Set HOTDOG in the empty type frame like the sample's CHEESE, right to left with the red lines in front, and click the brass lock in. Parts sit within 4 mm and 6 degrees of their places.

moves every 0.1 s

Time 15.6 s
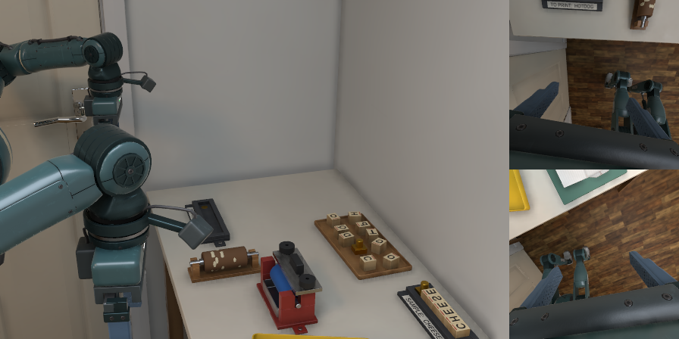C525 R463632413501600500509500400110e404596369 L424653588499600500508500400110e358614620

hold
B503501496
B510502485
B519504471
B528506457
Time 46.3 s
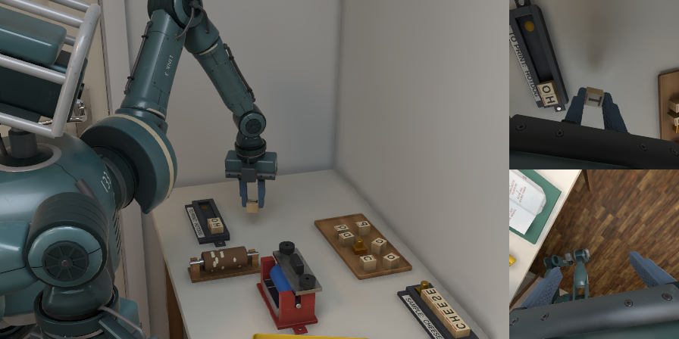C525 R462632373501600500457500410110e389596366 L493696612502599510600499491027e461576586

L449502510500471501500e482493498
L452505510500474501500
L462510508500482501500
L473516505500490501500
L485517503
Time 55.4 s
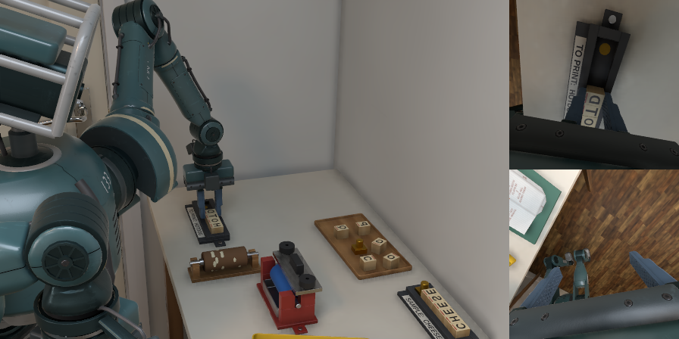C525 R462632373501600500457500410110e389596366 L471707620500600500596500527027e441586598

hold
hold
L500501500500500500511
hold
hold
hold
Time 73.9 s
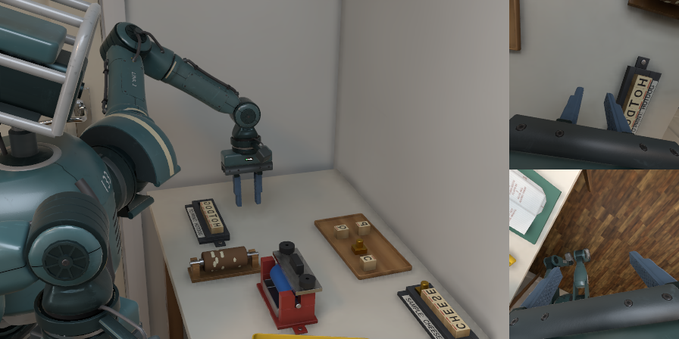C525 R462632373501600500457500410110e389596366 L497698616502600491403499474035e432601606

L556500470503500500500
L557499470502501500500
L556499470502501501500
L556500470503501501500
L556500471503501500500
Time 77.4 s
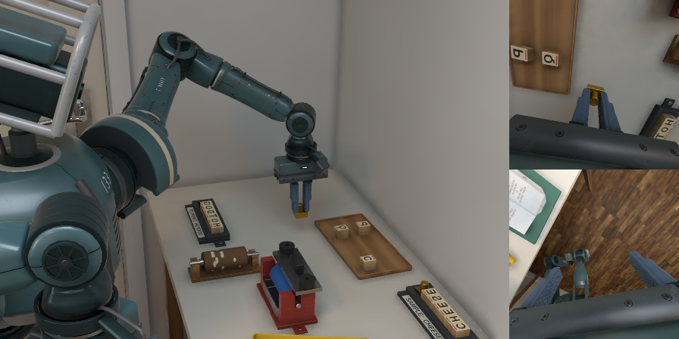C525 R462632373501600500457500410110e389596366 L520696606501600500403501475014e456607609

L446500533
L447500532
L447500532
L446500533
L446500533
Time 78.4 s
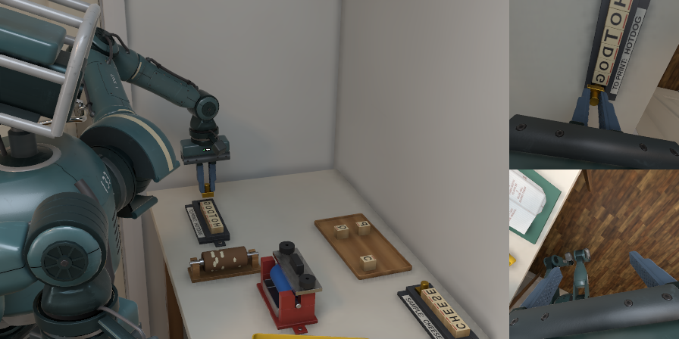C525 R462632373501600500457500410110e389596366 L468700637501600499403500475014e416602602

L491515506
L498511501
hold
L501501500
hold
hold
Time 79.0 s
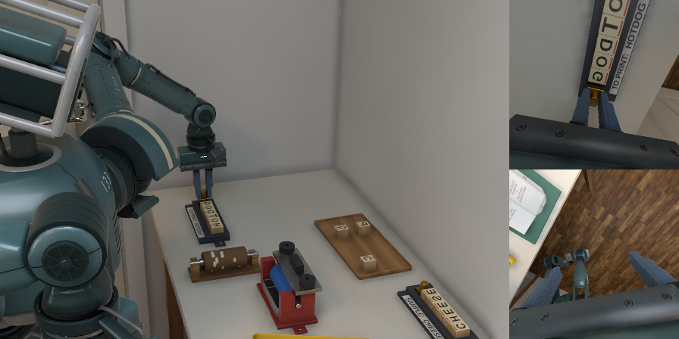C525 R462632373501600500457500410110e389596366 L466704638500600500403500475014e416604603

L500500500501499500500
L500500498501498500500e505493499
L500500495500497500500e507492499
L501501495e507493499
L500503497500499500500e507495500
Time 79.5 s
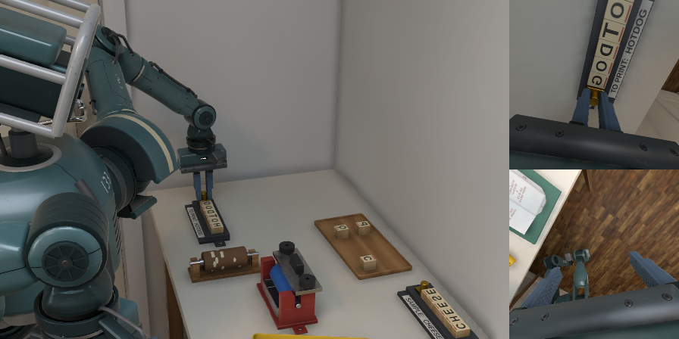C525 R462632373501600500457500410110e389596366 L467704636500600500404500471014e419601603

L500505499e507498501
L500505500e505500502
L500504501
L500503501
L500502500
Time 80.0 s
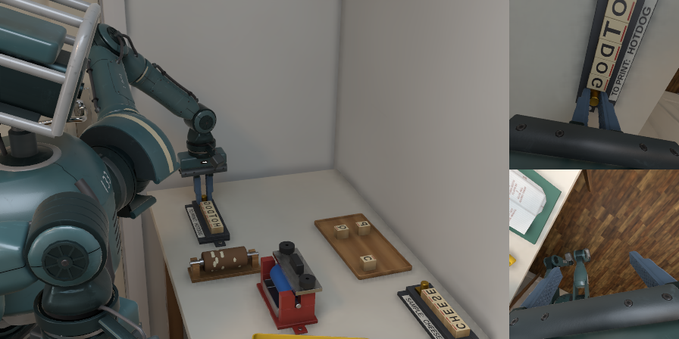C525 R462632373501600500457500410110e389596366 L466707636500600500404500471014e421601603

L500501500
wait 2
L500504500
L500507500
L500510500
L500513500
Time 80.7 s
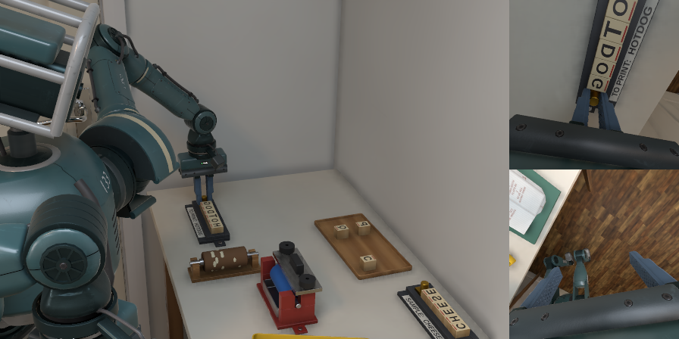C525 R462633373501600500457500410110e389596366 L467707636500600501404500471014e421602604

L500515500
L500516500
hold
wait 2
L499512500
L499508500
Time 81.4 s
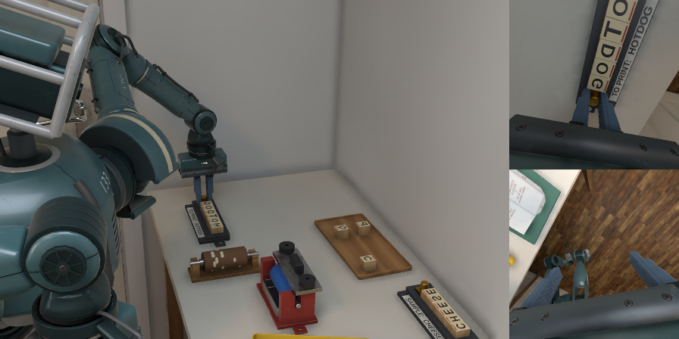C525 R462633373501600500457500410110e389596366 L467707636500600501404500471014e421602604

L499504500
L500501500
L499500500
L499499500
L499498500
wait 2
L500499500500500500500
hold
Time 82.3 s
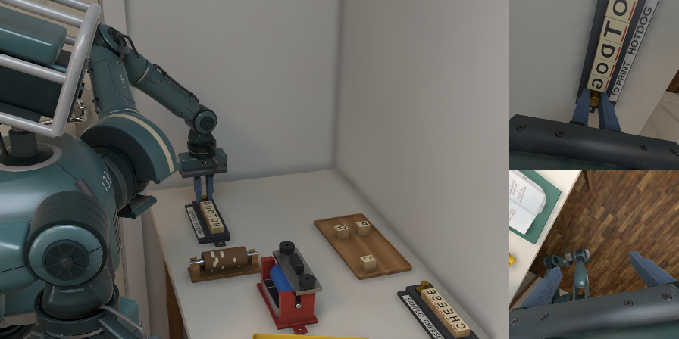C525 R462632373501600500457500410110e389596366 L467707636500600500404500471014e421601604

hold
hold
L500500500500500500515
hold
hold
L500500500
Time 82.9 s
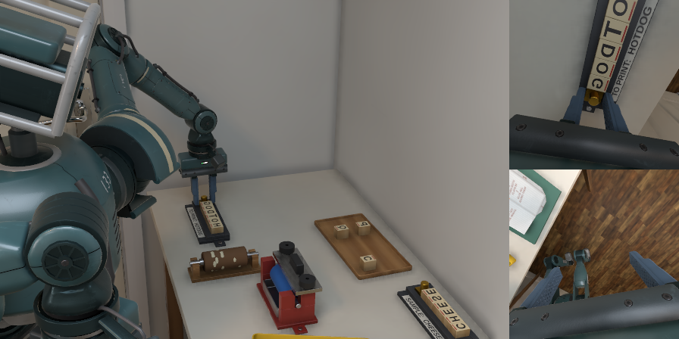C525 R462632373501600500457500410110e389596366 L467707636500600500404500471029e421601604

L500497500
L499491500
L500483499
L502473499e497483490
L504466498500500500540e515466484
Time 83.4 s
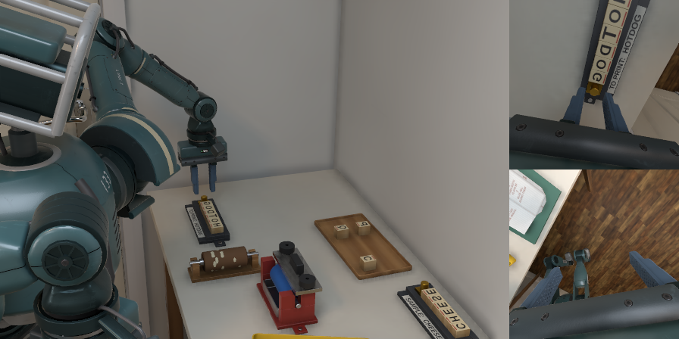C525 R462632373501600500457500410110e389596366 L467697636500600500404500471030e419597601

L510467495500500500540e532457481
L516471492500500500540e543457478
L521474489499500499537e551461475
L527477486e557468472
L531481486499500501500e553478474
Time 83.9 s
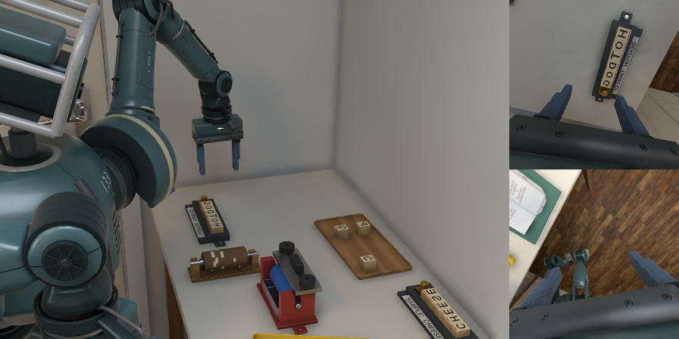C525 R462632373501600500457500410110e389596366 L478682631500600500404500471074e444575588

L528487487e533490484
L521494487498501500500e500500500
L511497488497501499500e461513520
L506497496501499499500e443525529
L503498503e461521520
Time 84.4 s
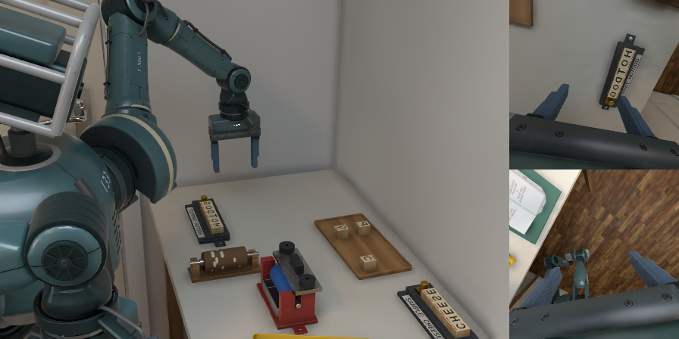C525 R462632373501600500457500410110e389596366 L486679626500600499404499472080e438578591

Le487509507
hold
hold
hold
hold
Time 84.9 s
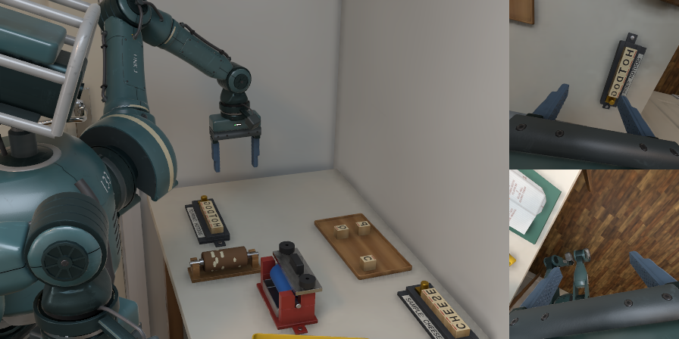C525 R462632373501600500457500410110e389596366 L487679626500600500404500471080e435581593

hold
hold
hold
hold
hold
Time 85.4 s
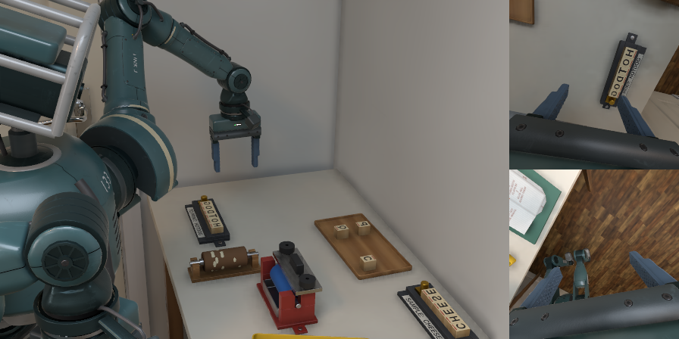C525 R462632373501600500457500410110e389596366 L487679626500600500404500471080e435580593

done
